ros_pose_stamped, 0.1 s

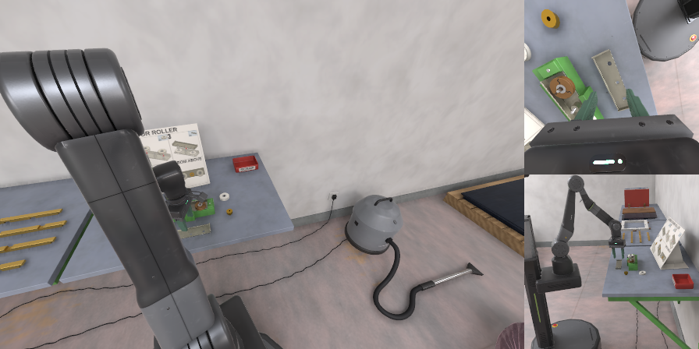R 453 -70 927, 7 -2 -100, -81 58 -7, 53. Base. Camera -96 -47 1503, 67 -43 -60, -54 -84 0
pose: {position: {x: 0.4535, y: -0.0699, z: 0.9272}, orientation: {x: -0.457, y: 0.889, z: -0.025, w: 0.024}}
gripper: {position: 0.0527}
base: {forward: 0.0000, left: 0.0000, turn_left: 0.000}

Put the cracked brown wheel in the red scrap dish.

pose: {position: {x: 0.4607, y: -0.0781, z: 0.9549}, orientation: {x: -0.332, y: 0.941, z: -0.039, w: 0.052}}
base: {forward: 0.0001, left: 0.0000, turn_left: 0.000}
